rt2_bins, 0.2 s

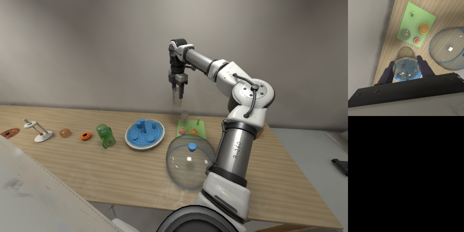R 765 270 265, 0 0 -100, -54 -84 0, 57. Base. Head 26 41. Camera 246 37 594, 68 33 -65, 44 -90 0

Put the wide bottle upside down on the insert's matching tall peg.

0 107 161 128 129 129 108 143 128 128 128 128 128
